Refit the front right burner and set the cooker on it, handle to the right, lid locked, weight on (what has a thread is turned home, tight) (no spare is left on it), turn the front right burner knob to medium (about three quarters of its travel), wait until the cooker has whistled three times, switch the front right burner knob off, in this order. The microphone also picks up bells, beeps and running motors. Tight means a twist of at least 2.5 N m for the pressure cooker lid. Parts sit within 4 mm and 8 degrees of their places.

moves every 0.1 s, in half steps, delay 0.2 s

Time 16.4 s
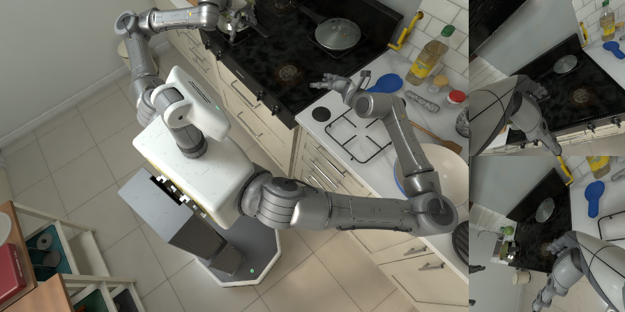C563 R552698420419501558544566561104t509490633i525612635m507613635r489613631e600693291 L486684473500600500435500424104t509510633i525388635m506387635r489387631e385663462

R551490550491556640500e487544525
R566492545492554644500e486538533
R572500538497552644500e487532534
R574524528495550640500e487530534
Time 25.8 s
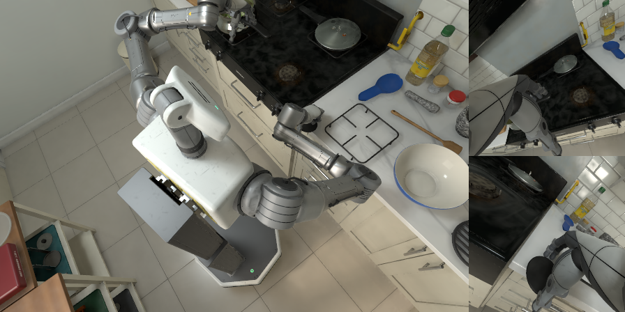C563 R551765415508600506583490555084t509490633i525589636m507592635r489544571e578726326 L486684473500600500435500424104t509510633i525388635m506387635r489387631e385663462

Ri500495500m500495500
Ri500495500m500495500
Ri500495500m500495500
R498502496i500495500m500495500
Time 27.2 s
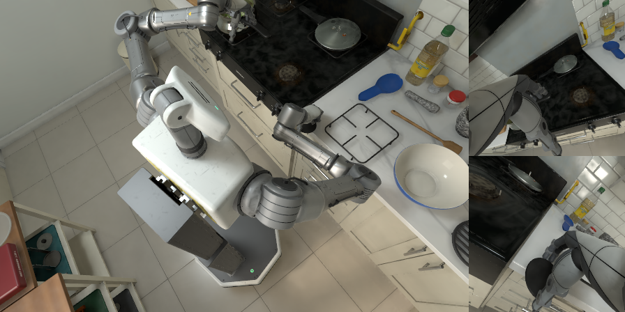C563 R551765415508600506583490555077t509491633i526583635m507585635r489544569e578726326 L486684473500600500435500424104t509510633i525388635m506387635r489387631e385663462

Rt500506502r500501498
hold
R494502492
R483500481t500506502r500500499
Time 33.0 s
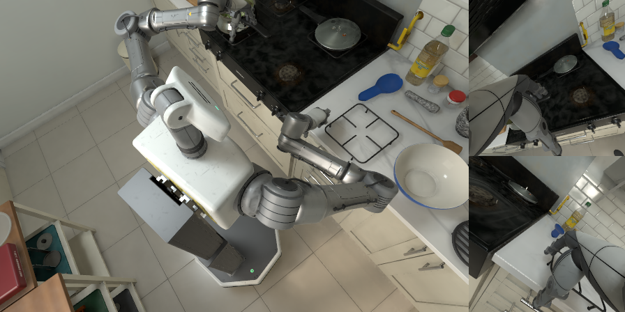C563 R557752401508600505575491566098t509494633i526607637m507609636r490544571e588718314 L486683473500600500435500424104t509510633i525388635m506387635r489387631e385663462

R532478464477488526500
R530478465475488527500
R531480466475488527500
R526482471479490522500
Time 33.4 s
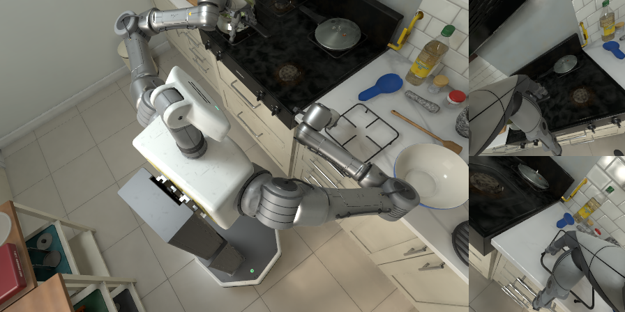C563 R562748394491599489569514571097t509493633i525604637m507609636r490544571e595707305 L486684473500600500435500424104t509510633i525388635m506387635r489387631e385663462

R518486477485492515500
R510492487493496508500
hold
hold
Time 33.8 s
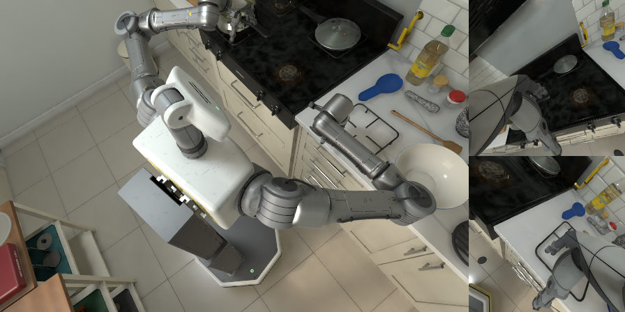C563 R566745389480595477562531573097t509493633i525604637m507609636r490544571e598700301 L486684473500600500435500424104t509510633i525388635m506387635r489387631e385663462

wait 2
B499501500
B492504500
B480510500
R493496494500500500500 B467516499
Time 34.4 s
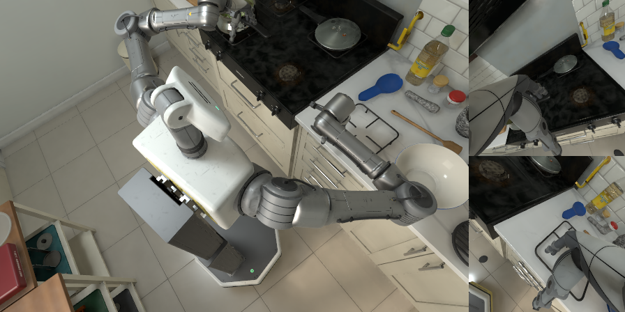C563 R566746389480595477562531573097t509493633i525604637m507609636r490544571e597700300 L486684473500600500435500424104t509510633i525388635m506387635r489387631e384663462

B457521499
B450525499
B447526500
B449525500
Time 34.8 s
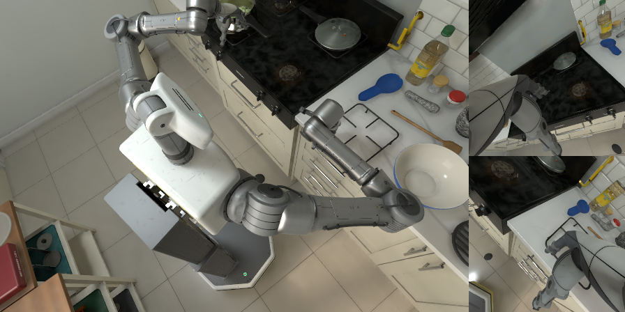C563 R550745381480595477562531572097t509493633i525604637m507609636r490544571e579700292 L471683465500600500435500424104t509510633i525388635m506387635r489387631e366662454

B454523499
R505502502 B463519499
B474513500
B487506500
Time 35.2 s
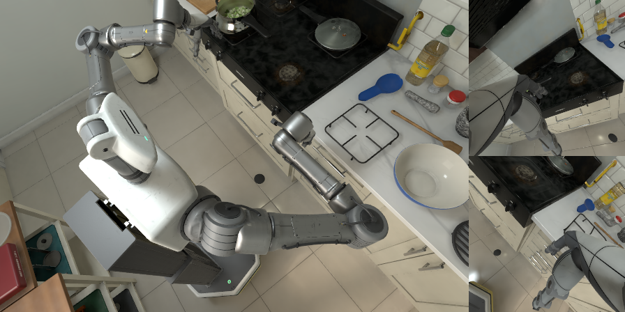C563 R527745372480595477562531572097t509493633i525604637m507609636r490544571e558700283 L448683456500600500435500424104t509510633i525388635m506387635r489387631e347663446

hold
hold
hold
hold
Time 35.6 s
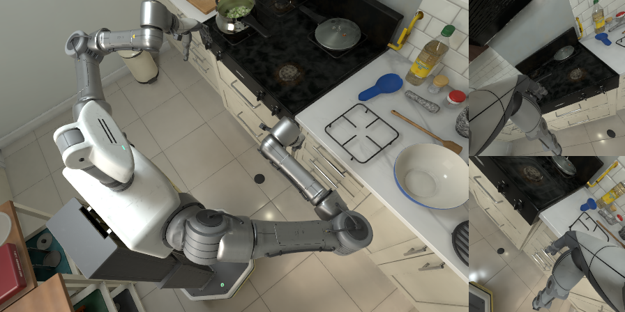C563 R523746370480595477562531572097t509493633i525604637m507609636r490544571e555700282 L444684454500600500435500424104t509510633i525388635m506387635r489387631e344663445

hold
hold
hold
hold
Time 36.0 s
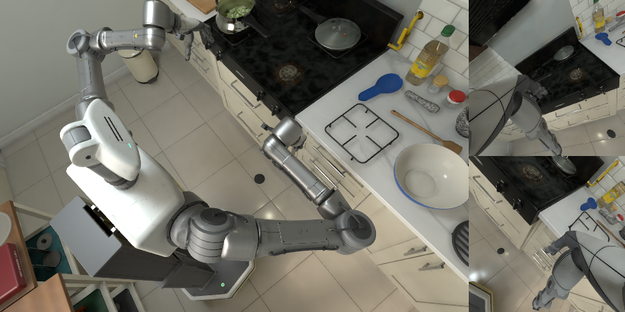C563 R523745370480595477562531572097t509493633i525604637m507609636r490544571e555700282 L444683454500600500435500424104t509510633i525388635m506387635r489387631e343663444

hold
hold
R498500496 L496500495
R498506496e499508503 L497506497e505510502
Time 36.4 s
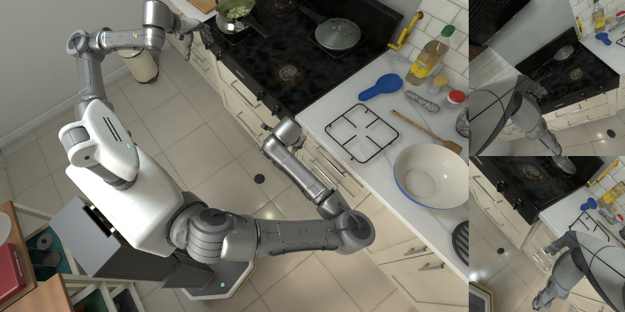C563 R523746370480595477562531572097t509493633i525604637m507609636r490544571e555700282 L444684454500600500435500424104t509510633i525388635m506387635r489387631e343663444

R499514498e499516503 L499512498e505518502
R499520498e500524504 L501520497e505526502
R499526498e502530504 L501526497e505532502
R499532498e501536502 L499532498e505538502
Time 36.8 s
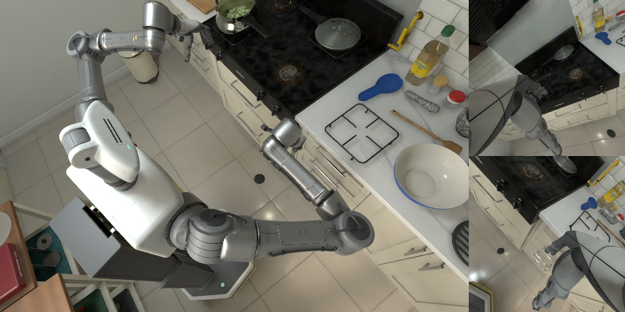C563 R523748370480595477562531572097t509493633i525604637m507609636r490544571e555703282 L444686454500600500435500424104t509510633i525388635m506387635r489387631e343666444

R499538498e499540503 L498538496e503542503
R499546498e498544501 L498546496e503546501
R499552498e498548501 L499552498e503550501
R499548498e498548501 L499546498e503550501
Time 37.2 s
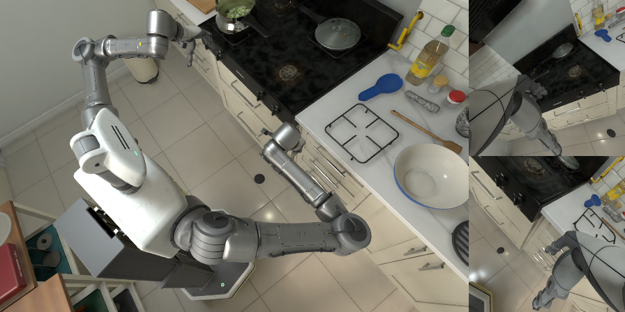C563 R523756370480595477562531572097t509493633i525604637m507609636r490544571e555712282 L444694454500600500435500424104t509510633i525388635m506387635r489387631e343674444

R499544498e498544501 L499542498e505546502
R498536496e499538503 L498536496e505540502
R498536496e501538502 L498536496e504540500
R499538498e501542502 L499538498e505544502
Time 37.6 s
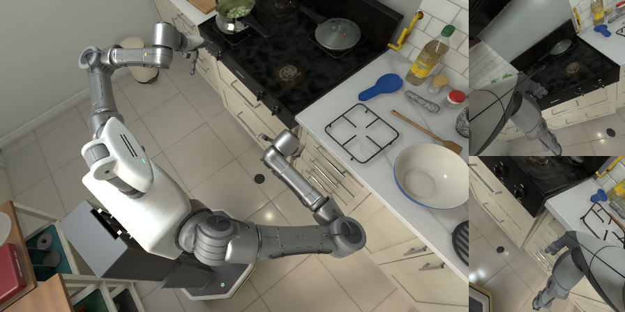C563 R523767370480595477562531572097t509493633i525604637m507609636r490544571e555722281 L444705454500600500435500424104t509510633i525388635m506387635r489387631e343684444

R499540498e499544503 L499540498e505546502
R499538498e499542503 L499536498e505542502
R499536498e501538502 L499534498e505540502
R499538498e501540502 L498538496e503542501
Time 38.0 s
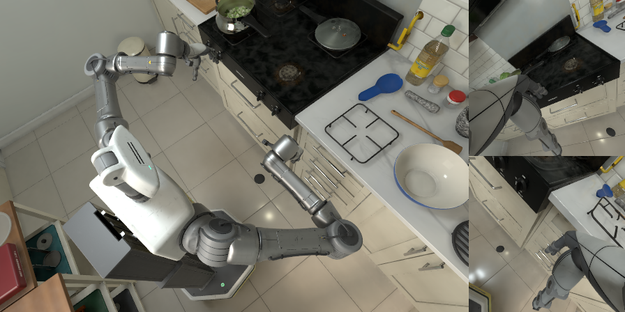C563 R523775370480595477562531572097t509493633i525604637m507609636r490544571e555731281 L444714454500600500435500424104t509510633i525388635m506387635r489387631e343693444

R499540498e499542503 L498540496e503544501
R499538498e499542503 L499538498e505544502
R499536498e501540502 L499536498e505542502
R499540498e501542502 L499540498e505544502
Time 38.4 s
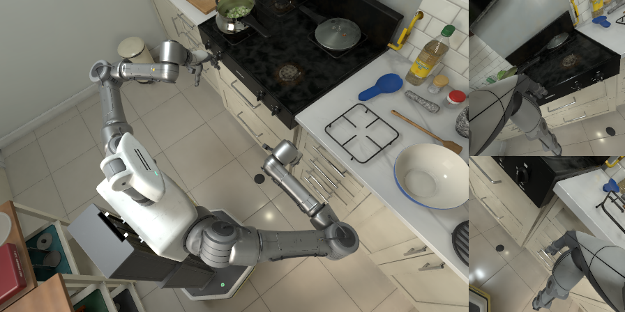C563 R523785370480595477562531572097t509493633i525604637m507609636r490544571e555739282 L444723454500600500435500424104t509510633i525388635m506387635r489387631e343702444

R499540498e501542502 L499540498e505544502
R499542498e499544503 L499542498e505546502
R499540498e498544501 L498540496e503544501
R499540498e498540501 L498538496e503542501
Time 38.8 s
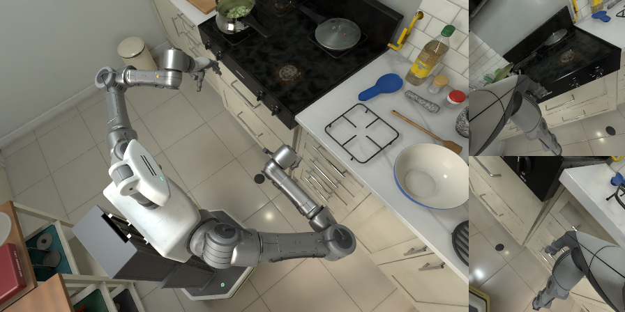C563 R523794370480595477562531572097t509493633i525604637m507609636r490544571e555749282 L444733454500600500435500424104t509510633i525388635m506387635r489387631e343711444

R499534498e501536502 L499532498e505538502
R499538498e501540502 L499536498e505542502
R501538497e501542502 L499538498e505544502
R499540498e501544502 L499540498e505544502
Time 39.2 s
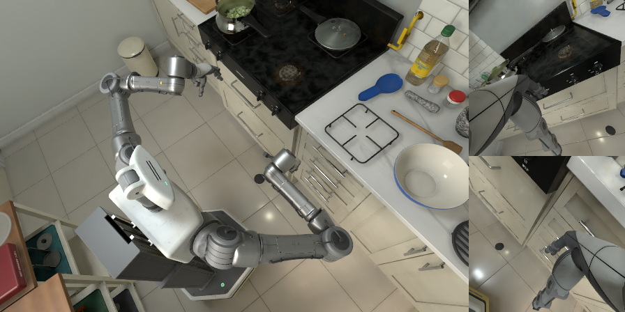C563 R523802370480595477562531572097t509493633i525604637m507609636r490544571e555757282 L444740454500600500435500424104t509510633i525388635m506387635r489387631e343719444

R499544498e499546503 L499544498e503546501
R499544498e499544503 L499544498e503546501
R499542498e499542503 L499542498e505546502
R499538498e499542503 L498538496e505544502
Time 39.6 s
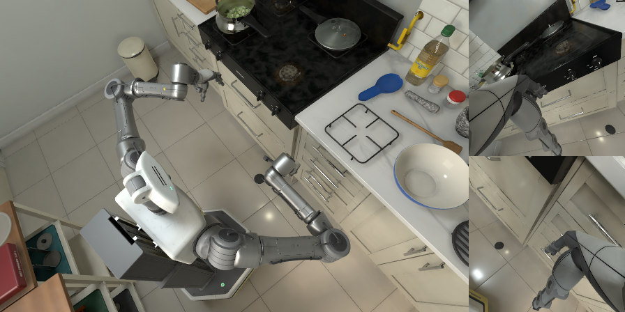C563 R523813370480595477562531572097t509493633i525604637m507609636r490544571e555767282 L444751454500600500435500424104t509510633i525388635m506387635r489387631e343729444

R499538498e499542503 L498536496e505542502
R499538498e501540502 L499538498e503542501
R499542498e501544502 L499542498e503544501
R499542498e499546503 L499542498e505546502
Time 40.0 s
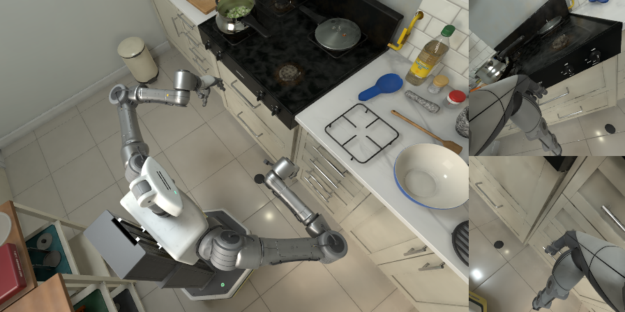C563 R523820370480595477562531572097t509493633i525604637m507609636r490544571e555776282 L444758454500600500435500424104t509510633i525388635m506387635r489387631e343738444

R499542498e499544503 L501540497e505546502
R499542498e499542503 L501540497e505546502
R500538500e501542502 L499538498e503544501
R500532500e502538504 L499532498e504540500
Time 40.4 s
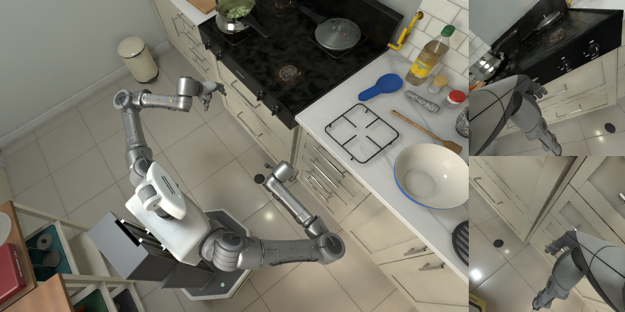C563 R523831370480595477562531572097t509493633i525604637m507609636r490544571e555785282 L444769454500600500435500424104t509510633i525388635m506387635r489387631e343748444

R499526498e502534504 L499526498e505536502
R499518498e501524502 L499518498e505526502
R499512498e501514502 L499512498e503516503
Re500506500
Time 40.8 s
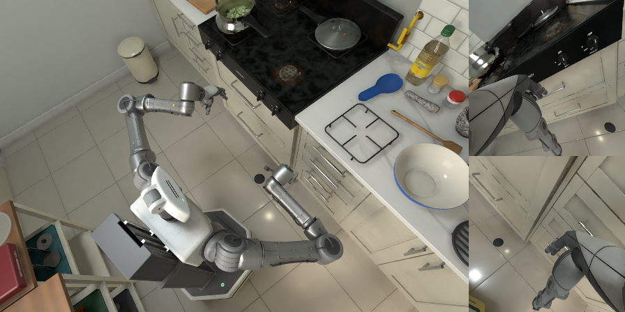C563 R523837370480595477562531572097t509493633i525604637m507609636r490544571e555792282 L444775454500600500435500424104t509510633i525388635m506387635r489387631e343755444

hold
hold
hold
hold
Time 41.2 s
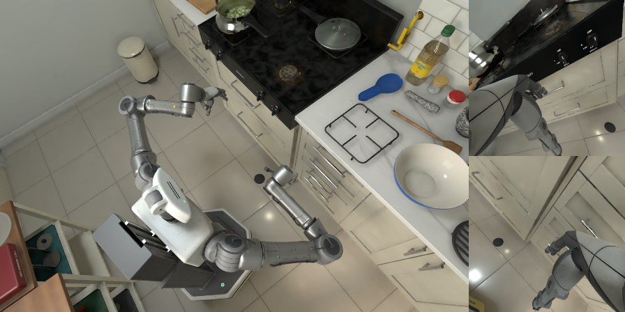C563 R523838370480595477562531572097t509493633i525604637m507609636r490544571e555793282 L444776454500600500435500424104t509510633i525388635m506387635r489387631e343755444

hold
R499504498 L498504496
R499512498e498514501 L498512496e503516501
R499520498e501524502 L499518498e505526502
R500526500e501530502 L500524500e505532502
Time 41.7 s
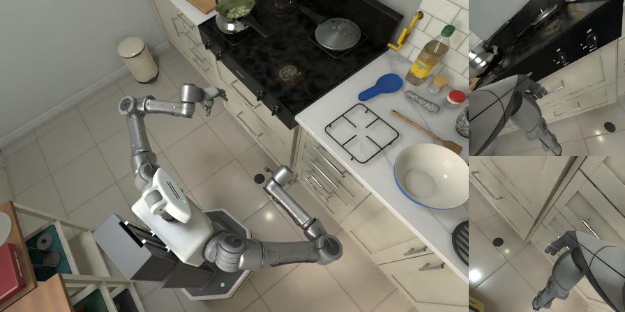C563 R523839370480595477562531572097t509493633i525604637m507609636r490544571e555794282 L444777454500600500435500424104t509510633i525388635m506387635r489387631e343756444

R502530499e501534502 L500530500e504534500
R499536498e500538500 L499536498e503540501
R499542498e498544501 L498544496e503546501
R500548500e497546499 L499548498e503548501
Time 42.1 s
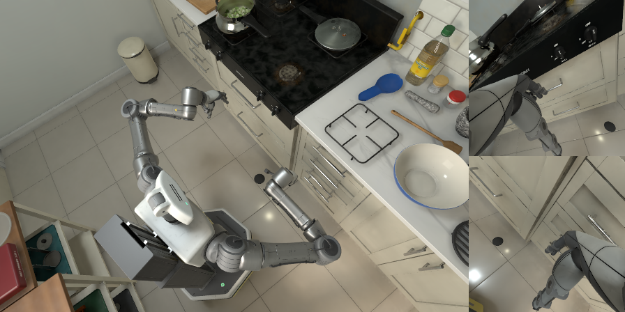C563 R523846370480595477562531572097t509493633i525604637m507609636r490544571e555801282 L444784454500600500435500424104t509510633i525388635m506387635r489387631e343764444

R499548498e498546501 L499546498e503546501
R499542498e498544501 L501542497e503544501
R499538498e498540501 L499538498e503540501
R499536498e501536502 L499534498e503538501
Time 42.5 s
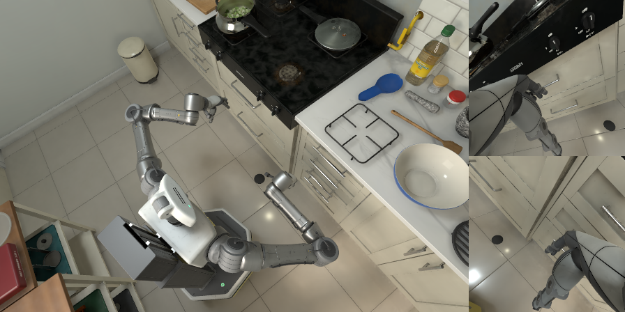C563 R523858370480595477562531572097t509493633i525604637m507609636r490544571e555811282 L444796454500600500435500424104t509510633i525388635m506387635r489387631e343773444

R499536498e501540502 L499536498e503540501
R500538500e501544502 L499538498e503544501
R500544500e499546503 L499544498e503548501
R499542498e498544501 L499542498e503546501
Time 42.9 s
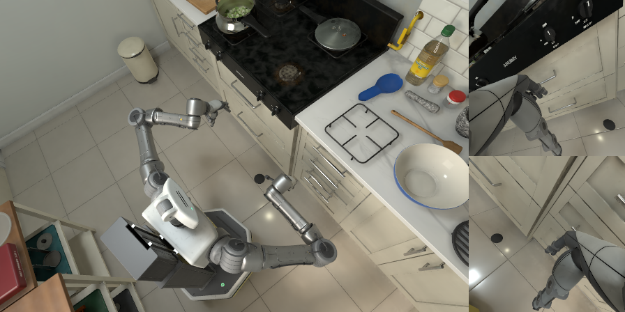C563 R523865370480595477562531572097t509493633i525604637m507609636r490544571e555820282 L444803454500600500435500424104t509510633i525388635m506387635r489387631e343782444

R499538498e500540500 L499538498e503542501
R499540498e501540502 L499538498e503542501
R499540498e501544502 L499540498e503544501
R500540500e499546503 L500540500e503546501
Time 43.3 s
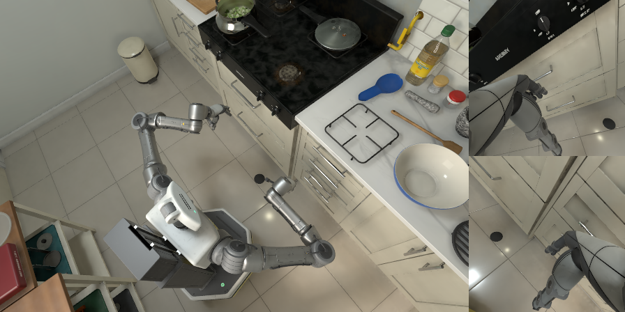C563 R523875369480595477562531572097t509493633i525604637m507609636r490544571e555829282 L444813454500600500435500424104t509510633i525388635m506387635r489387631e343791444

R500544500e498544501 L499542498e503546501
R499540498e500540500 L499538498e503542501
R499538498e500542500 L499538498e503544501
R500538500e501542502 L499538498e503544501
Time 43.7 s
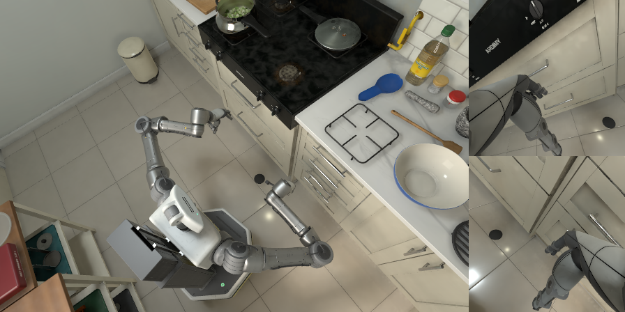C563 R523884370480595477562531572097t509493633i525604637m507609636r490544571e555838282 L444822454500600500435500424104t509510633i525388635m506387635r489387631e343800444

R500542500e499544503 L499542498e503546501
R499540498e498544501 L500540500e503544501
R499538498e500540500 L500538500e503542501
R499538498e501540502 L499536498e503540501
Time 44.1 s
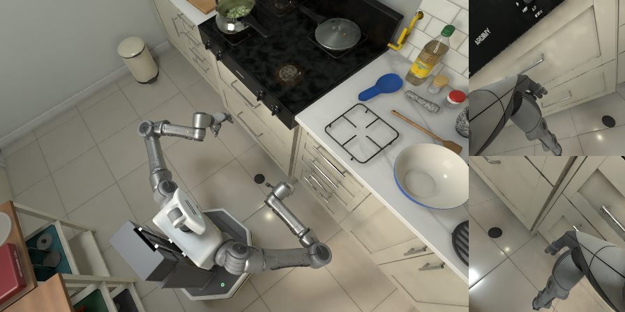C563 R523893370480595477562531572097t509493633i525604637m507609636r490544571e555847282 L444831454500600500435500424104t509510633i525388635m506387635r489387631e343810444

R500542500e500544500 L499542498e503546501
R500540500e498544501 L499540498e503544501
R500538500e500540500 L499536498e503540501
R499538498e500540500 L499536498e503540501
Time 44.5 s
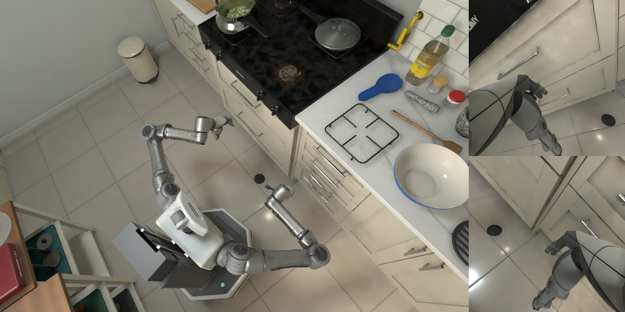C563 R523902370480595477562531572097t509493633i525604637m507609636r490544571e555856282 L444840454500600500435500424104t509510633i525388635m506387635r489387631e343819444

R499538498e500540500 L499540498e503542501
R500538500e500540500 L499538498e503542501
R500538500e501540502 L499536498e503540501
R499540498e500544500 L502540499e503544501
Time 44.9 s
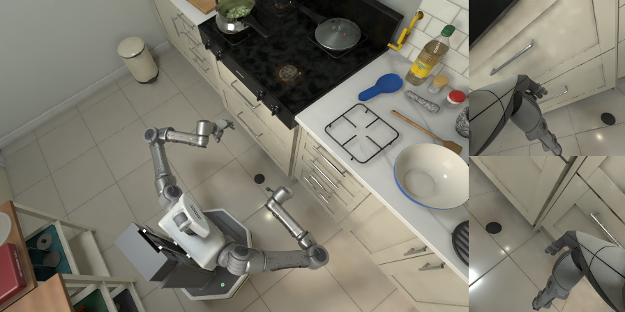C563 R523911370480595477562531572097t509493633i525604637m507609636r490544571e555865282 L444849454500600500435500424104t509510633i525388635m506387635r489387631e343827444

R499540498e500544500 L500540500e503544501
R500540500e501542502 L499540498e503544501
R500540500e501544502 L499540498e503546501
R500542500e500546500 L499540498e503546501
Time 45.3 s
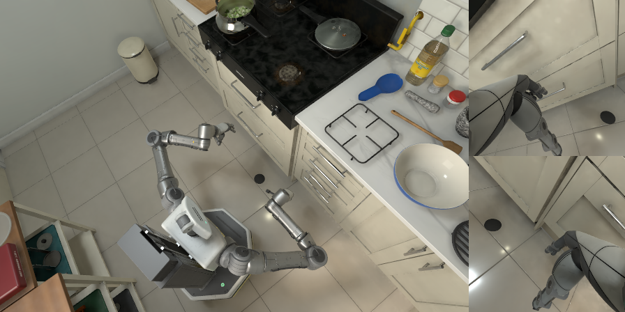C563 R523921370480595477562531572097t509493633i525604637m507609636r490544571e555874282 L444859454500600500435500424104t509510633i525388635m506387635r489387631e343836444

R499538498e500542500 L500536500e503544501
R499530498e501536502 L500530500e505538502
R500522500e501528502 L499524498e504530500
R500516500e501520502 L499516498e503520501
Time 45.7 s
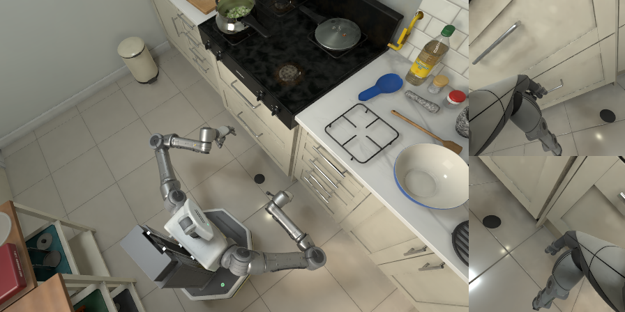C563 R523928369480595477562531572097t509493633i525604637m507609636r490544571e555883282 L444866454500600500435500424104t509510633i525388635m506387635r489387631e343845444

R500508500e500512500 L499508498e503512501
hold
hold
hold
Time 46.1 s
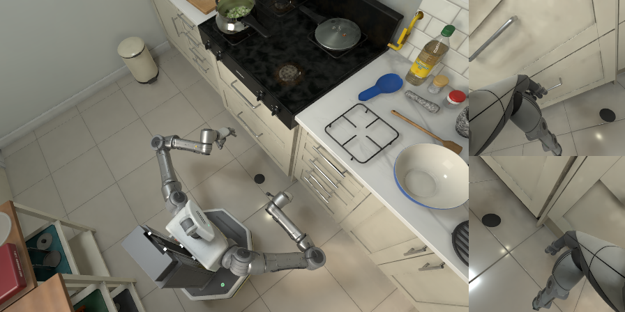C563 R523930370480595477562531572097t509493633i525604637m507609636r490544571e555885282 L444868454500600500435500424104t509510633i525388635m506387635r489387631e343848444

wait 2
Lr499514501
Lr499542493
Li501500500r500564464
Lr501550446
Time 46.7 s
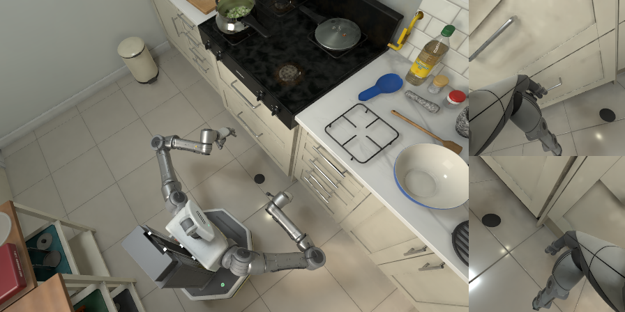C563 R523930370480595477562531572097t509493633i525604637m507609636r490544571e555885282 L444868454500600500435500424104t509510633i525388635m506387635r488407631e343848444

Lr502523455
hold
Lr501501493
Lt500497501i500501501m500501500r500500495
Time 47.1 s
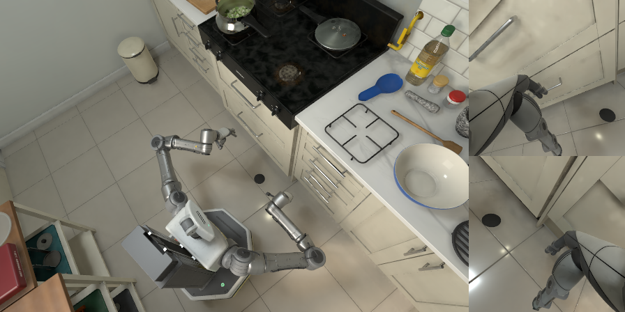C563 R523930370480595477562531572097t509493633i525604637m507609636r490544571e555885282 L444868454500600500435500424104t509510633i526388635m506387635r489457576e343848444

L509518496i500503501
L520546491500502500500t500491502i500504501m500504500r500500497
L529572487500504500500t500499500i499500500m500502500r500500499
L534586483502504499500t500498500i500498499m500502500
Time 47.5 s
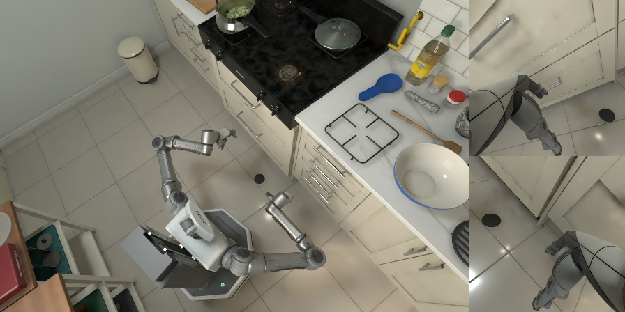C563 R523930370480595477562531572097t509493633i525604637m507609636r490544571e555885282 L446873453500600500434500425100t509506634i526391636m506389635r489457571e345851445

L538592483502504499500t500489502i500502501m500506501r500499498
L538594483500504500500t500502499i500498499m500501500r500500501
L538594483500504500500t499505499i500496499m500498500r500500501
L538594483501506497500i500498499m500497499
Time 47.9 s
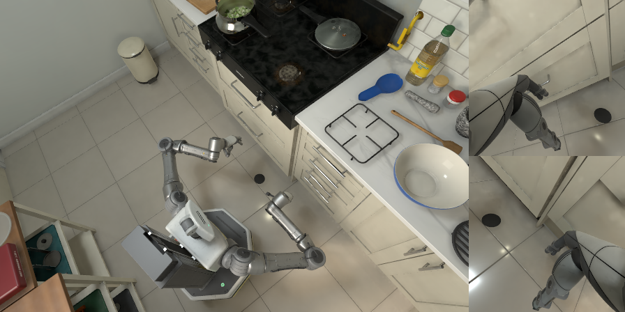C563 R523930370480595477562531572097t509493633i525604637m507609636r490544571e555885282 L454893450500600500432500427089t510499636i525394637m506394636r489456570e351864446

L538592483501506497500
L538592483
L538592481502504499500e532562488
L536592484502504499500e528558485
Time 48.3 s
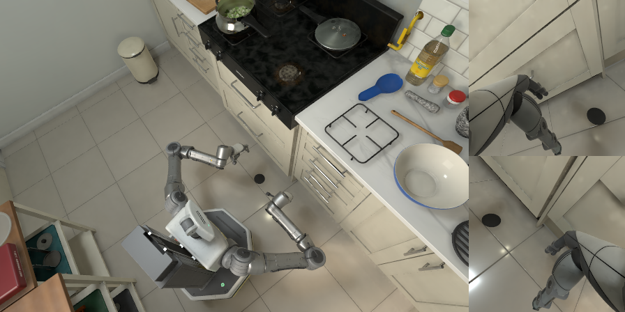C563 R523930370480595477562531572097t509493633i525604637m507609636r490544571e555885282 L463914446500600500430500429100t509507634i525392636m506391635r489457571e358880444

L538594483499504498500
L538594483499504498500
L536592484502504499500
L538592483502506499500
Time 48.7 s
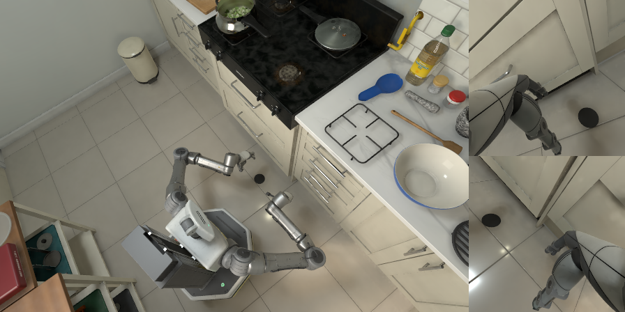C563 R523930370480595477562531572097t509493633i525604637m507609636r490544571e555885282 L471934443500600500427500431100t509507634i525392636m506391635r489457571e365893441

L539592485e530552474
L539594485501504497500e532550473
L539592485501504497500
L537590485501504497500
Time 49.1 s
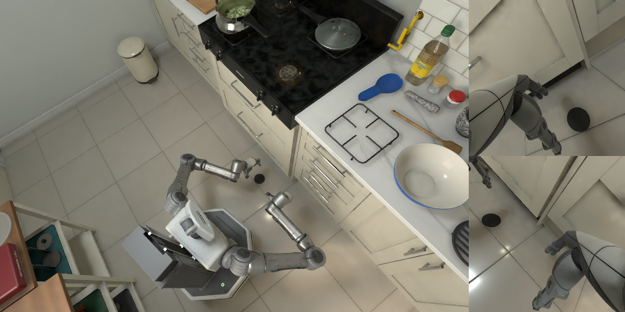C563 R523930370480595477562531572097t509493633i525604637m507609636r490544571e555885282 L480955439500600500425500434100t509507634i525392636m506391635r489457571e372904435

L531580486501504497500
L526564490
L517538494502502499500
L505514498
